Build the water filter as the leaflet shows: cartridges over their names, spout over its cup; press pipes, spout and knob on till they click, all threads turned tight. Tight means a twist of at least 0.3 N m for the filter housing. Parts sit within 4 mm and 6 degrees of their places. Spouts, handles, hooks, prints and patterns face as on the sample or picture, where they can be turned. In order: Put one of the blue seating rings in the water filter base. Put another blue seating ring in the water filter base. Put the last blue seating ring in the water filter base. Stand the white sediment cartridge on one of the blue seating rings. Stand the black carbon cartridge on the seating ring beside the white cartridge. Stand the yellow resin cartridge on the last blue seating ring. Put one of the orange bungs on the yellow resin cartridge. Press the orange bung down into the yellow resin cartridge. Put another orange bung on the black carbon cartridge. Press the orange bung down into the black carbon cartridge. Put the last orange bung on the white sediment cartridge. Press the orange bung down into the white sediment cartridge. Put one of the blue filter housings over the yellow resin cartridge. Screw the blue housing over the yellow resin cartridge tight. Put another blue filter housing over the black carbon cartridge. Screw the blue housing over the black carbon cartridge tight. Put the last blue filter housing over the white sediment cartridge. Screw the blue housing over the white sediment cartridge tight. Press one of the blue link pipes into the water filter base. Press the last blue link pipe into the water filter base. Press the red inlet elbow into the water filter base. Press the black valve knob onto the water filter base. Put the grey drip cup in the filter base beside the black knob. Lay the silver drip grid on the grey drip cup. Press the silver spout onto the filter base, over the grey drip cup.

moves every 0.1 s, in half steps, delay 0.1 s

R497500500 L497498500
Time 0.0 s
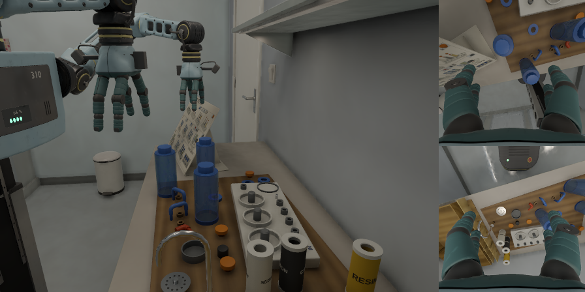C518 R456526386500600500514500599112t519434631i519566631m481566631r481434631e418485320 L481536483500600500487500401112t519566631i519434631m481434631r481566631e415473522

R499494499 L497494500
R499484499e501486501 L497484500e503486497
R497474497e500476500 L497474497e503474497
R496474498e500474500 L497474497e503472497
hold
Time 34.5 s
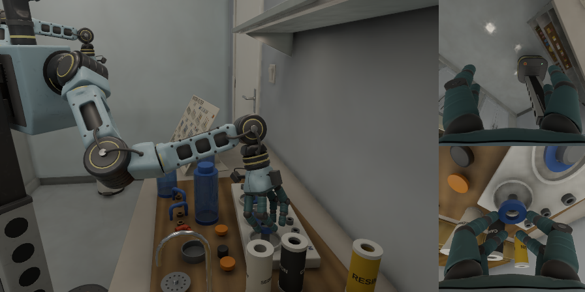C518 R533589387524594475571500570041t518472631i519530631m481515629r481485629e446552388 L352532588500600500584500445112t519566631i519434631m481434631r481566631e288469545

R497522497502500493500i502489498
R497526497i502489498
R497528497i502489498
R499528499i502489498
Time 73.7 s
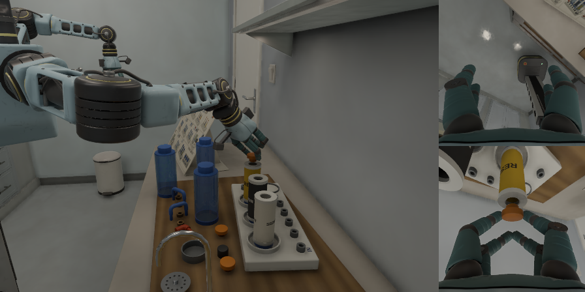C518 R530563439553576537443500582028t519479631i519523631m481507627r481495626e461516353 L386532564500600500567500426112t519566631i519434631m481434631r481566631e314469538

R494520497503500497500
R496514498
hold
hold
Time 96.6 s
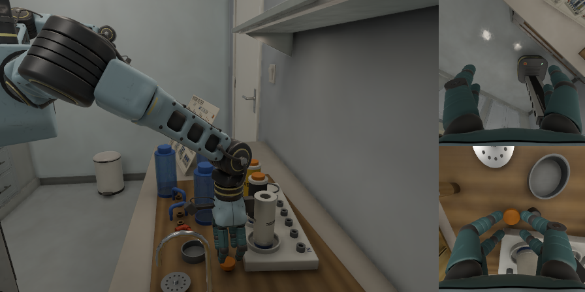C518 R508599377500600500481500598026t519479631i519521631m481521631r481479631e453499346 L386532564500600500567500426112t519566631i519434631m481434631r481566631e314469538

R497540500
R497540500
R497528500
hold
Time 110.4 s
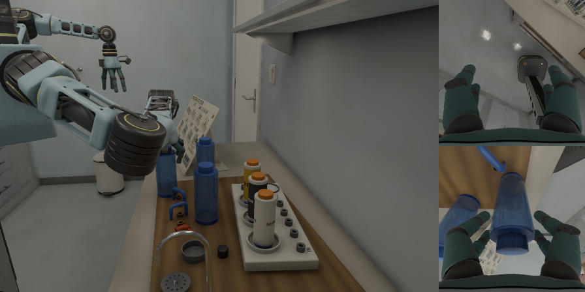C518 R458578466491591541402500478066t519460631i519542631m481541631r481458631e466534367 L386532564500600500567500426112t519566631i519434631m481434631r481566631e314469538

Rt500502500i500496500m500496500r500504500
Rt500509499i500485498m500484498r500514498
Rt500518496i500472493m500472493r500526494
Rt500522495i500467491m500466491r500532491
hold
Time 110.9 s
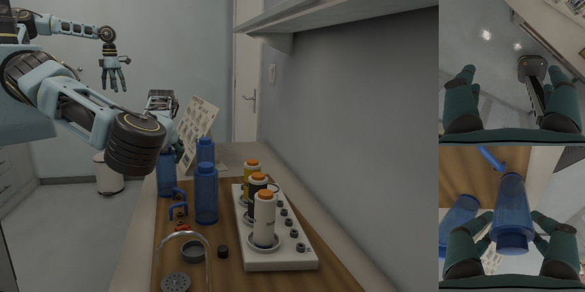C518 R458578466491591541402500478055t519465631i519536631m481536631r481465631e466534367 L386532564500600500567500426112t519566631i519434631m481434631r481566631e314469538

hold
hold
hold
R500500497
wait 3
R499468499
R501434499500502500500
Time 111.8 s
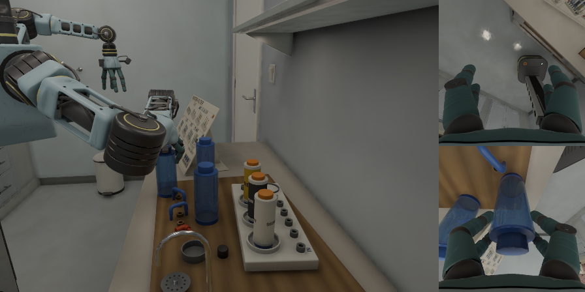C518 R458578466491591541402500478054t519465630i519536631m481536631r481465631e466534367 L386532564500600500567500426112t519566631i519434631m481434631r481566631e314469538

R513396505500514500500
R532380505500528500500
R567386493500544500500
R602404471500554500500
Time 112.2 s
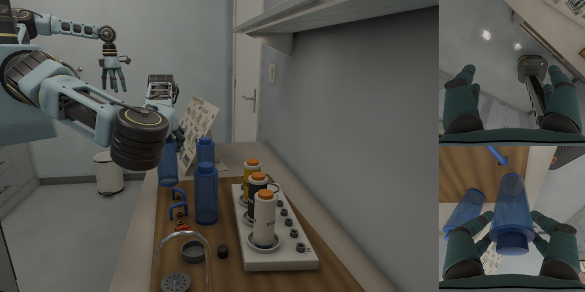C518 R460566466493591542401500484054t519465630i519536631m481536631r481465631e468532369 L386532564500600500567500426112t519566631i519434631m481434631r481566631e314469538

R621422451500554500500
R624430440500548500500
R620432438501544499500
R618430439501542499500
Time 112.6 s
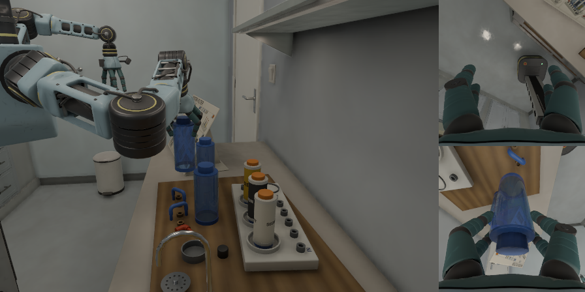C518 R478552461505591542401500512054t519465630i519536631m481535631r481465631e468524365 L386532564500600500567500426112t519566631i519434631m481434631r481566631e314469538

R617428441501544499500
R618428442499544499500
R617434441499544499500
R620440441499544499500
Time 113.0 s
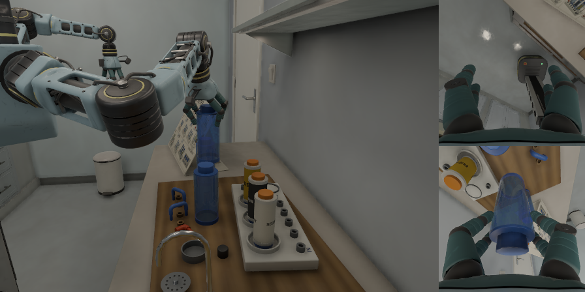C518 R497541451514591540406500535054t519465630i519536631m481535631r481465631e467519361 L386532564500600500567500426112t519566631i519434631m481434631r481566631e314469538

R628444436500544497500
R631452436500542497500
R607484447499532499500
R571518464499520499500
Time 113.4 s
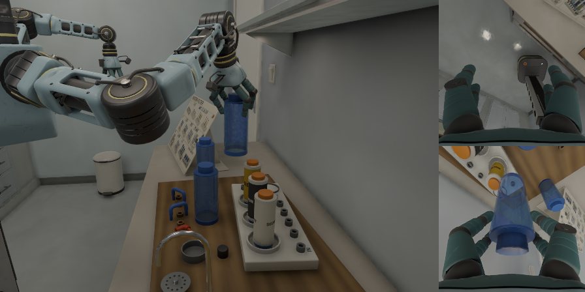C518 R517531441523591535417500556054t519465630i519536631m481535631r481465631e469518364 L386532564500600500567500426112t519566631i519434631m481434631r481566631e314469538

R535530482499510499500
hold
R503508497
hold
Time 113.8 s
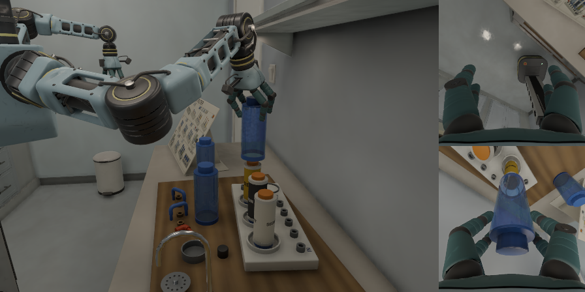C518 R527534437526591533422500563054t519465630i519536631m481535631r481465631e469519365 L386532564500600500567500426112t519566631i519434631m481434631r481566631e314469538

hold
hold
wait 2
R494498500
hold
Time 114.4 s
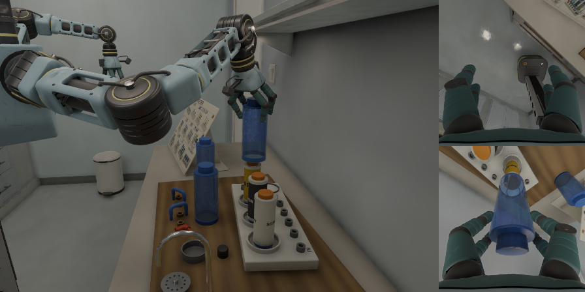C518 R527535437527591533422500563054t519465630i519536631m481535631r481465631e469519365 L386532564500600500567500426112t519566631i519434631m481434631r481566631e314469538

hold
hold
R499502501497500503500
R501506504494500505500
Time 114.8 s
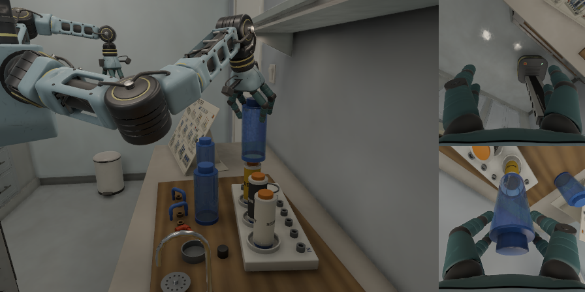C518 R527535437527591533422500563054t519465630i519536631m481535631r481465631e469519365 L386532564500600500567500426112t519566631i519434631m481434631r481566631e314469538

R500520506
R498536504
R497552500
R496564498
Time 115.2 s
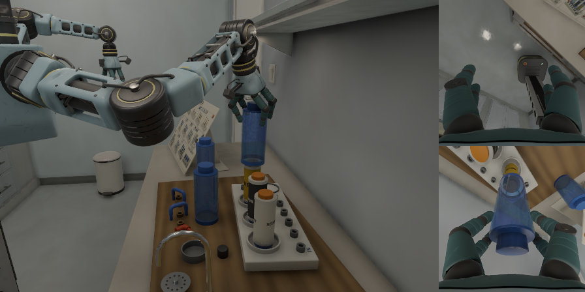C518 R527539438525592530422500563054t519465630i519536631m481535631r481465631e470520367 L386533564500600500567500426112t519566631i519434631m481434631r481566631e314469538

R497580497
R496594498
R497600500
R497598497
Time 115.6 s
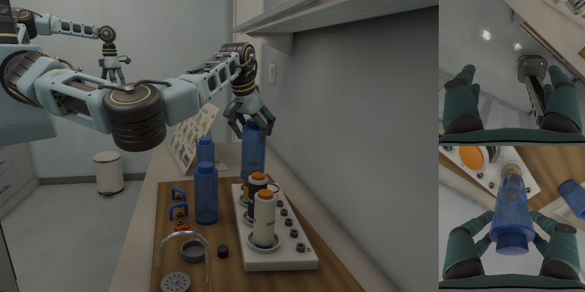C518 R527552438524592530422500563054t519465630i519536631m481535631r481465631e468521364 L386532564500600500567500426112t519566631i519434631m481434631r481566631e314469538

R496580498
R496560498
R496542498
R496530498
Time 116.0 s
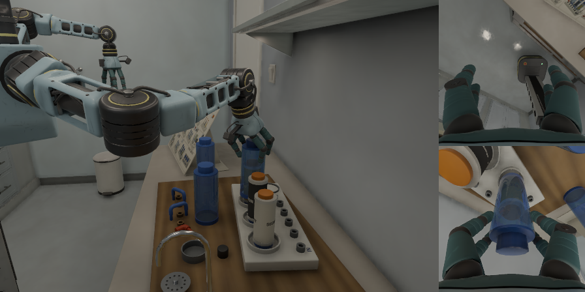C518 R527565438524592530422500563054t519465630i519536631m481535631r481465631e466523361 L386532564500600500567500426112t519566631i519434631m481434631r481566631e314469538

R497518497
R499508499
hold
hold
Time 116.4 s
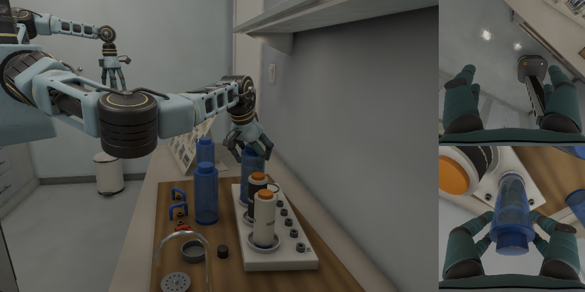C518 R527568437525592530422500563054t519466630i519536631m481535631r481465631e466524361 L386532563500600500567500426112t519566631i519434631m481434631r481566631e314469538

hold
R499500501
Ri501468492m501468491r501531492
R499498501i501468492m501468491r501531492
Ri501468491m501468490r501531491
Ri501468491m501468491r501531492
R499500501t499513498i501480496m501480496r501519496
Rt500502500i500497500m500497500r500503500
R500500503t500498500i500502500m500502500r500498500
Rt500496500i500504500m500504500r500496500
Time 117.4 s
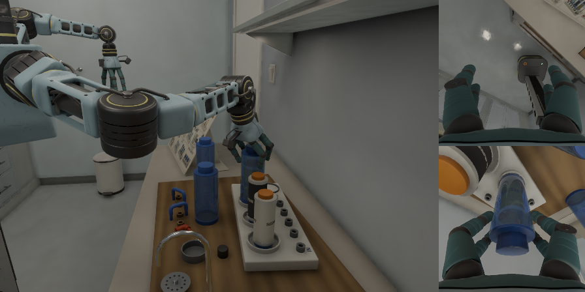C518 R527568437525592530422500563056t519464631i519537631m481537631r481464631e466524361 L386532564500600500567500426112t519566631i519434631m481434631r481566631e314469538

Rt500496500i500504500m500504500r500496500
hold
Rt500498500
R496498498
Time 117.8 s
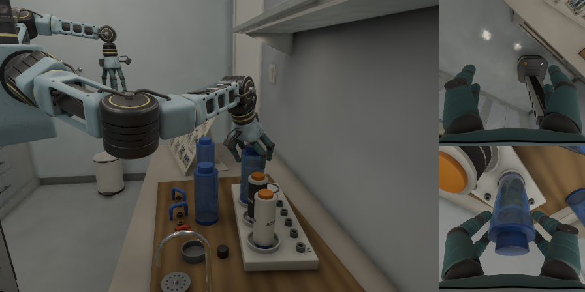C518 R527568438525592530422500563064t519460631i519540631m481540631r481460631e466524361 L386533564500600500567500426112t519566631i519434631m481434631r481566631e314469538

hold
hold
hold
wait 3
R496464498i500499500
